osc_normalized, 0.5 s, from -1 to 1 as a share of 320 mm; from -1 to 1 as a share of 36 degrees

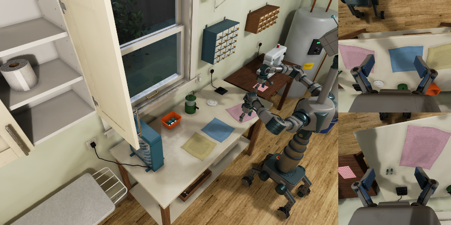R 498 -22 217, 0 0 -100, 0 100 0, 96. L 337 386 214, 0 0 -100, 0 100 0, 96. Base. Camera -312 1590 1421, 60 -43 -67, -61 -79 -3

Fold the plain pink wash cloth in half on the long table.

[0.002, 0.011, 0.001, -0.003, 0.000, 0.000, -1.00, -0.001, 0.012, -0.004, -0.003, 0.000, 0.000, -1.00, 0.000, 0.437, -0.189]
